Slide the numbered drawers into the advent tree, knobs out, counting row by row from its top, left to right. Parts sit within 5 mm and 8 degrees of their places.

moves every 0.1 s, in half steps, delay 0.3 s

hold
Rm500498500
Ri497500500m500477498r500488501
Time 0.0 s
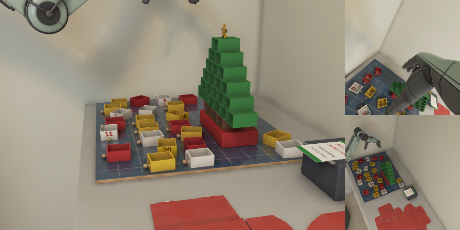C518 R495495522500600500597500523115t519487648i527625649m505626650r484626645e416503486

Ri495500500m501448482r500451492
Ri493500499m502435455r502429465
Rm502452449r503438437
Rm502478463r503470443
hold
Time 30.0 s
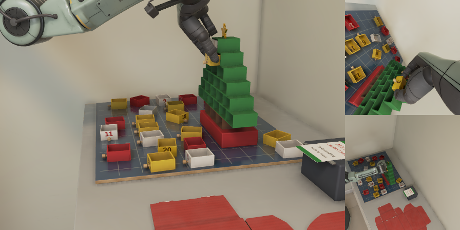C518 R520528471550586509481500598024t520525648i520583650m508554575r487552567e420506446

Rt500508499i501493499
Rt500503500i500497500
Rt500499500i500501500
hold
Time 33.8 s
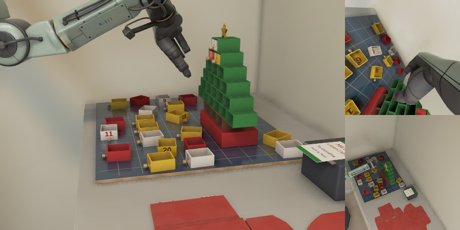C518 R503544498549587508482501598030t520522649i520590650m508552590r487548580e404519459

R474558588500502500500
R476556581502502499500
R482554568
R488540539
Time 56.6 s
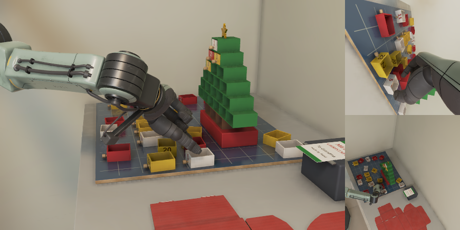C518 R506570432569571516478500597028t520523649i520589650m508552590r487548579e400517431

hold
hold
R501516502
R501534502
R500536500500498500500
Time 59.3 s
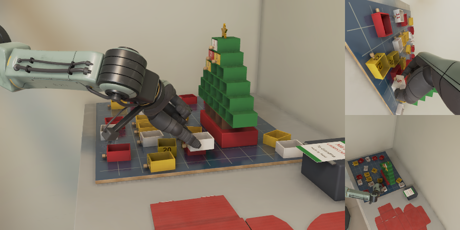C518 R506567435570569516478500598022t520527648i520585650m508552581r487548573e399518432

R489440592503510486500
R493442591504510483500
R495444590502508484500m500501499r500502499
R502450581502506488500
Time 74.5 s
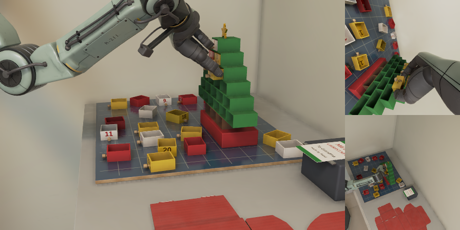C518 R521536464570569516478499597026t520524649i520585650m508554575r487551567e416531442

Ri500502500m500500501r500500501
Rt499500500i500502500m500499506r500499506
R497500499i500502500m500498509r500499508
R481500497498502501500m500498509r500500508
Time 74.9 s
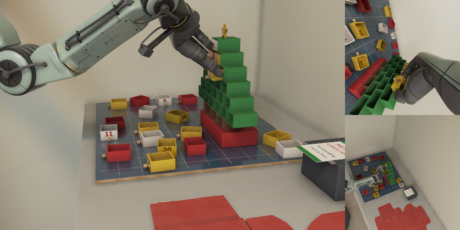C518 R521536464570569516478499597028t520523649i520587650m508554575r487551567e416531442

R462500496499504503500m499500507r500499506
R455508507m499501505r500499504
R461518522498502501500m500501504r500499503
R476520533498502501500
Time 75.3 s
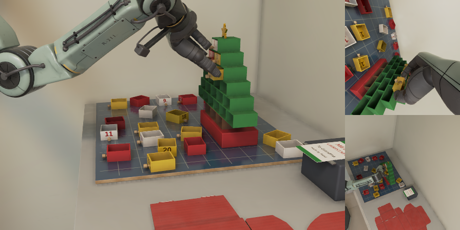C518 R518536464570570515479500598029t519522649i520589650m508551585r487550576e415532442

R493514537
R510502526501502502500
R524496512
R527496504500500500500
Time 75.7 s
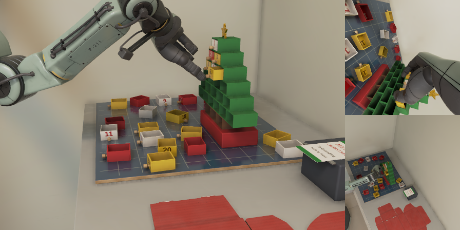C518 R511539469570570513481501598029t519523649i520590650m508552589r487549579e407538445

R525498503
R517500504
R510498503
hold
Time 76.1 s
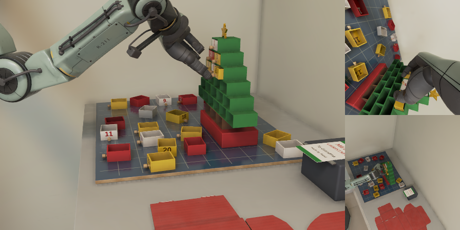C518 R515539472569571513481500598029t519522649i520590650m508552589r487549579e410536446

R501500502t501501500
hold
hold
hold
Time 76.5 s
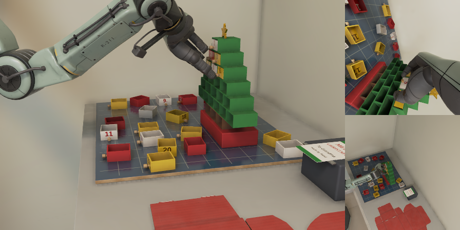C518 R518539472569571513481500598030t519522649i520590650m508552589r487549579e412535446

R479498495500502500500t500502500
R460496490501504502500
R461478477500512506500t500501500
R477456464502524510500
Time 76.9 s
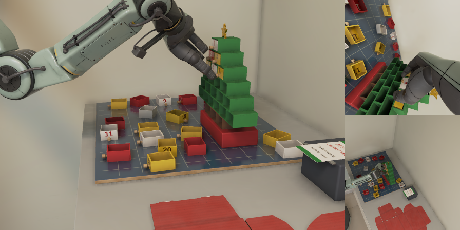C518 R517539472570571513481500598030t520522649i520590650m508552589r487549579e412535446

R502432450504538516500t500499500
R528414440506550521500
R553424443510554524500
R575448451513556523500
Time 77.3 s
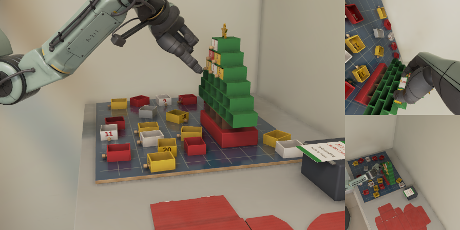C518 R510532465567575504495498600029t520523649i520590650m508552589r487549579e408537445

R594474461516558519500
R606494469517560517500
R606508475517558515500
R602516481518554512500
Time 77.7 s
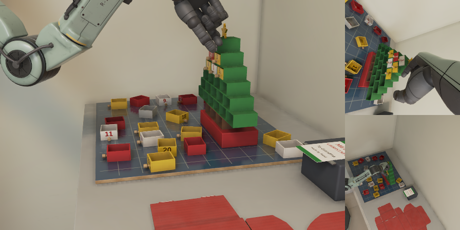C518 R523518453550586487537493592029t520522649i520590650m508552589r487549579e421526442

R593522485518548508500
R582524489517540504500
R577524489515538500500
R569524490513532499500
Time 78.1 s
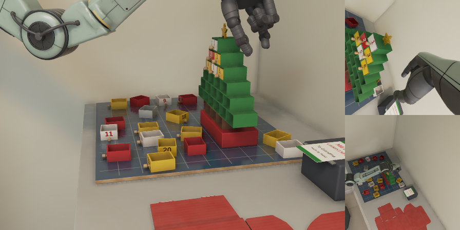C518 R543520447532593482570489570029t520522649i520590650m508552589r487549579e433513443

R558522494508524499500
R554520496508520499500
R551520497508518499500
R540518497506514498500
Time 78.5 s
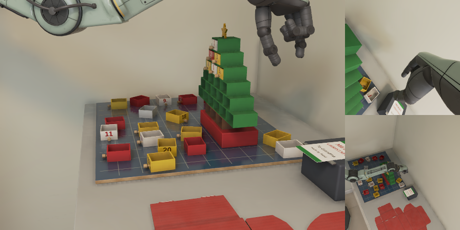C518 R561525445523596486589485543029t520522649i520590650m508552589r487549579e441501445

R530514499503510497500
R517510500501506497500
hold
hold
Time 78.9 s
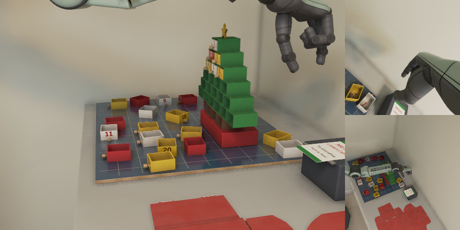C518 R571529444521597489594483530029t520522649i520590650m508552589r487549579e446488445

hold
hold
hold
hold
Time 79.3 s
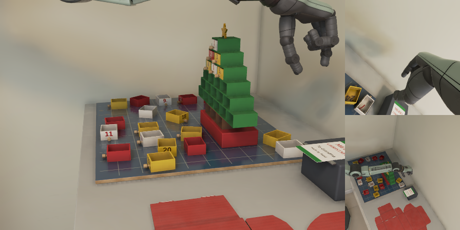C518 R572530444522597489594482529029t520522649i520590650m508552589r487549579e448484446

R500502500
hold
hold
hold
R497500499
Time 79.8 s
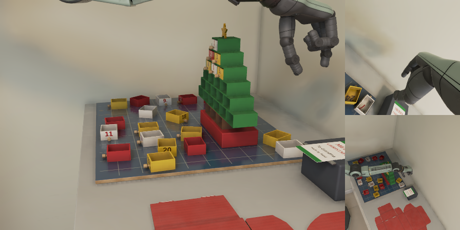C518 R572530444522597489594482529029t520522649i520590650m508552589r487549579e447485446

R493500498 B502500500
R490500497 B505500500
R488500498 B507500500
R484502498 B509500500
R479502495 B511500500
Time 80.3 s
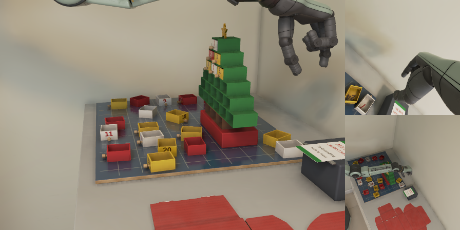C518 R572530444522597489594482529029t520522649i520590650m508552589r487549579e447486446

R476498494 B512500500
R474500495 B513500500
R472502494 B514500500
R472502494 B515500500
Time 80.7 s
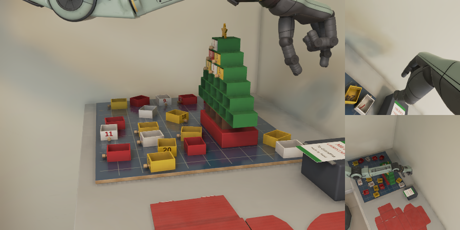C518 R572530444522597488594482529029t520522649i520590650m508552589r487549579e448494446

R472500494 B515500500
R474500493 B515500500
R474500493 B514500500
R476500494 B512500500
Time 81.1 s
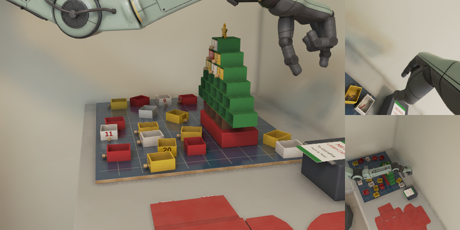C518 R572530444522597488594482529029t520522649i520590650m508552589r487549579e450502447

R479500495 B511500500
R481498497 B509500500
R488498496 B507500500
R492500497 B505500500
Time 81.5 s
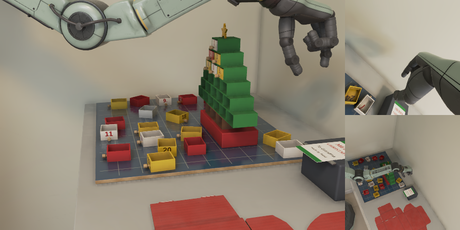C518 R572530444522597488594482529029t520522649i520590650m508552589r487549579e452508448

R493500498
hold
hold
hold
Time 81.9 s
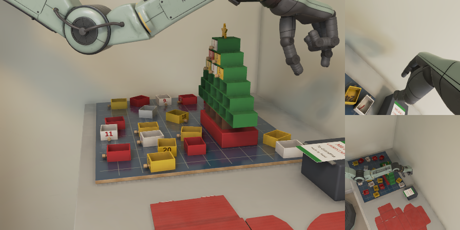C518 R573530444522597489594482529029t520522649i520590650m508552589r487549579e454511448

hold
R500504500
R497518499501500502500t500496500i500504500
R494536496504502505500t500495500i500505500
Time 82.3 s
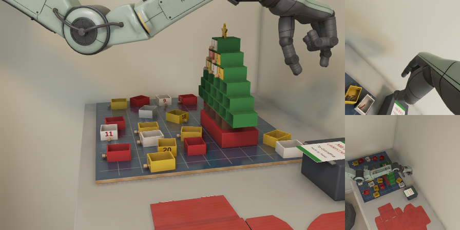C518 R572530444522597489594482529029t520522649i520590650m508552589r487549579e454511448

R493562492511506511500
R491584488515508516500
R489594487516508518500
R486596486516510519500
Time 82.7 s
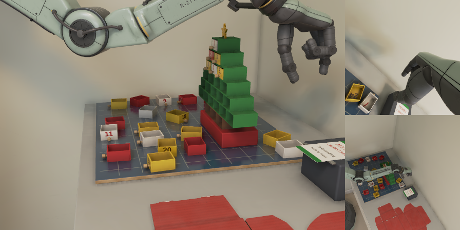C518 R571536443519598491595485527035t520519649i520593650m508552589r487549579e453512448

R487588488517510517500
R490576491513508512500
R493558492509506507500
R496536495504504505500
